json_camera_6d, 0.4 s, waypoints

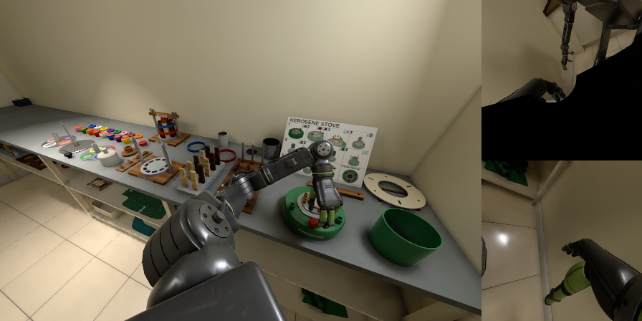R 317 934 281, -1 93 37, 88 -17 45, 96, tips 15 -12 123, 21 106 124, 4 106 125, -13 107 122, -28 104 102. L 256 188 547, 1 83 56, -11 -56 82, 50, tips 16 -14 124, 24 -79 125, 6 -80 125, -10 -40 66, -21 -39 60. Base. Head 66 35. Camera 1438, 0 -82 -57
{"right": {"position": [0.317, 0.934, 0.281], "rotation": [-0.479, -0.334, 0.811, 0.878, -0.170, 0.448], "gripper": 0.096, "thumb": [0.015, -0.012, 0.123], "index": [0.021, 0.106, 0.124], "middle": [0.004, 0.106, 0.125], "ring": [-0.013, 0.107, 0.122], "little": [-0.028, 0.104, 0.102]}, "left": {"position": [0.256, 0.188, 0.547], "rotation": [-0.994, 0.067, -0.088, -0.110, -0.560, 0.821], "gripper": 0.050, "thumb": [0.016, -0.014, 0.124], "index": [0.024, -0.079, 0.125], "middle": [0.006, -0.080, 0.125], "ring": [-0.010, -0.040, 0.066], "little": [-0.021, -0.039, 0.060]}, "base": [0.000, 0.000, 0.000], "head": [1.157, 0.610]}

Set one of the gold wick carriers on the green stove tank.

{"right": {"position": [0.317, 0.934, 0.281], "rotation": [-0.479, -0.334, 0.812, 0.878, -0.170, 0.448], "gripper": 0.096, "thumb": [0.015, -0.012, 0.123], "index": [0.021, 0.106, 0.124], "middle": [0.004, 0.106, 0.125], "ring": [-0.013, 0.107, 0.122], "little": [-0.028, 0.104, 0.102]}, "left": {"position": [0.246, 0.188, 0.547], "rotation": [-0.989, 0.087, -0.116, -0.145, -0.546, 0.825], "gripper": 0.047, "thumb": [0.015, -0.017, 0.124], "index": [0.024, -0.076, 0.125], "middle": [0.006, -0.078, 0.125], "ring": [-0.010, -0.040, 0.066], "little": [-0.021, -0.039, 0.060]}, "base": [0.000, 0.000, 0.000], "head": [1.157, 0.609]}
